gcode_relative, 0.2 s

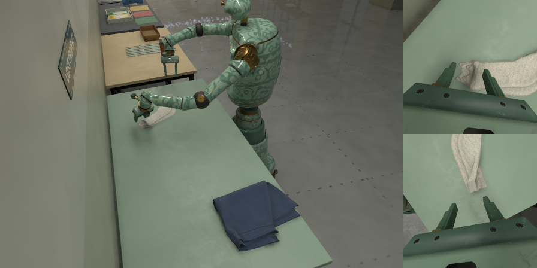R 529 -77 972, -1 34 -94, 100 2 0, 60. L 665 290 878, 36 -39 -85, -73 -68 0, 62. Base. Camera 218 1580 1791, 6 -78 -63, -100 -5 -3

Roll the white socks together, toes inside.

T2 G91 G1 X-13.1 Y-14.5 Z-0.5 A2.5 B2.5 C1.0 S54.8
